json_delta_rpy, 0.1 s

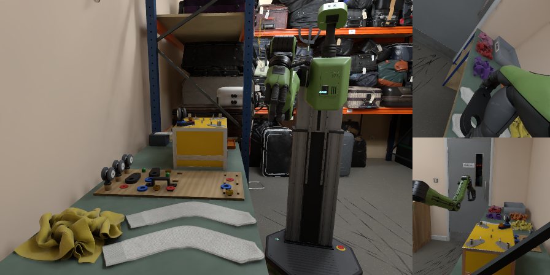R 677 -235 307, -1 -10 -99, 100 -6 0, 89, tips 15 -3 124, 24 100 125, 6 101 125, -10 43 56. Base. Camera 1431 -244 391, -95 -25 -20, -26 97 0

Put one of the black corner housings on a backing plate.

{"arm": {"position": {"x": 0.2, "y": 0.9, "z": -0.3}, "grip": 0.77}, "base": {"forward": -3.4, "left": 0.0, "turn_left": 0.1}}
